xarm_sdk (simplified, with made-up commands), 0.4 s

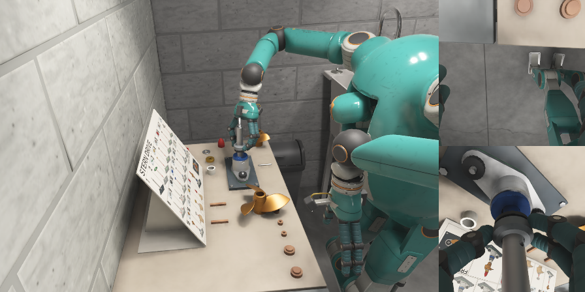R 440 -159 914, 21 25 -95, -72 70 2, 34, tips 0 -26 145, 12 24 146, -12 26 147. L 276 307 906, 0 0 -100, 0 -100 0, 126, tips 0 75 145, 12 -74 147, -12 -74 147. Base. Camera 535 842 1453, -2 -88 -47, -100 5 -5
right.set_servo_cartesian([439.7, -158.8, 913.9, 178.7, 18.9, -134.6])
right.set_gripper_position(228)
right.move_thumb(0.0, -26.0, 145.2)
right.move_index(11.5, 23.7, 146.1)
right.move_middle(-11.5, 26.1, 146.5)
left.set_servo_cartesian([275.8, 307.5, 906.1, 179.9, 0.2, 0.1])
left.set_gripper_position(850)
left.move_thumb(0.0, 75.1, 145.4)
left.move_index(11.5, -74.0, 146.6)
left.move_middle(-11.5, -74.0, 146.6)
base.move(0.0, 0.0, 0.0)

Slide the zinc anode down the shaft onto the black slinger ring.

right.set_servo_cartesian([440.7, -158.0, 901.7, 178.7, 19.0, -134.5])
right.set_gripper_position(131)
right.move_thumb(0.0, -12.3, 141.2)
right.move_index(11.5, 14.1, 143.3)
right.move_middle(-11.5, 14.3, 143.6)
left.set_servo_cartesian([276.2, 307.4, 906.7, 179.8, 0.1, 0.1])
base.move(-0.1, 0.2, 0.0)
